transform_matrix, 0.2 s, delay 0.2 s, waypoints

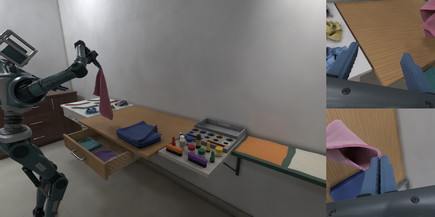R 562 -140 1340, 64 1 -77, 77 1 64, 3. L 419 289 1120, 76 -54 -36, -58 -81 0, 66. Base. Camera -163 -1512 1403, 71 64 -29, 67 -74 -1
right matrix: -0.013 0.765 0.643 0.562 1.000 0.009 0.010 -0.140 0.002 0.643 -0.765 1.340; gripper: 0.003
left matrix: 0.290 -0.580 0.762 0.419 -0.209 -0.815 -0.541 0.289 0.934 -0.002 -0.357 1.120; gripper: 0.066
base: 0.000 0.000 0.000

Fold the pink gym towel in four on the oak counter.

right matrix: -0.016 0.764 0.645 0.561 1.000 0.011 0.012 -0.140 0.002 0.646 -0.764 1.341; gripper: 0.004
left matrix: 0.284 -0.587 0.759 0.419 -0.220 -0.810 -0.544 0.289 0.933 -0.013 -0.359 1.121
